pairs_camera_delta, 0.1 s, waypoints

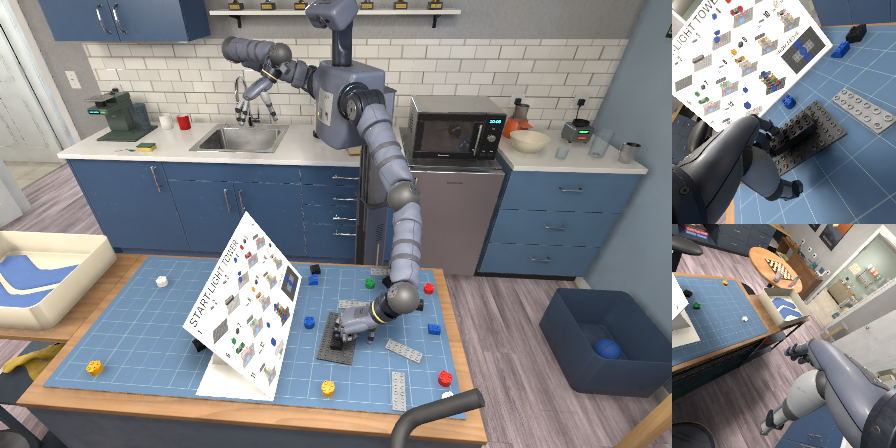R -268 -360 1161, 1 82 57, -91 24 -34, 96, tips 15 -12 123, 21 106 124, 4 106 125, -13 107 122, -28 104 102. L 48 305 908, -4 82 57, 98 15 -15, 46, tips 15 -6 124, 15 -90 125, 6 -44 74, -10 -40 66, -22 -39 60. Base. Camera 819, -1 -82 -57

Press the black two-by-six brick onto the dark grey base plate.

R: position x=-2 y=+6 z=-6 rotation rx=+0.4 ry=+0.0 rz=-0.1 | L: position x=+4 y=+22 z=+14 rotation rx=+0.4 ry=+1.4 rz=-2.4 grip=-2 thumb thumb_x=+0 thumb_y=+1 thumb_z=+0 index index_x=-1 index_y=+3 index_z=+1 middle middle_x=+0 middle_y=+0 middle_z=+0 ring ring_x=+0 ring_y=+0 ring_z=+0 little little_x=+0 little_y=+0 little_z=+0 | base forward=+0 left=+0 turn_left=+0.0
